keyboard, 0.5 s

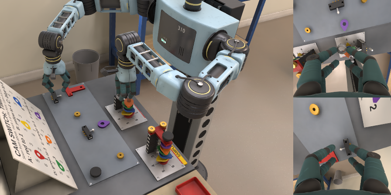R -305 807 961, 1 100 0, -98 1 -18, 31, tips 19 -23 131, 19 24 131, -19 24 131, -19 -24 131. L -19 720 844, -1 100 0, -32 0 95, 21, tips 18 18 131, 19 -19 131, -19 -15 130, -19 15 130. Camera 887, 6 65 75, 100 -9 0

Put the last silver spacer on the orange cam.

R> a10 f11 w2 q8 L> d22 f4 w35 q9 x15
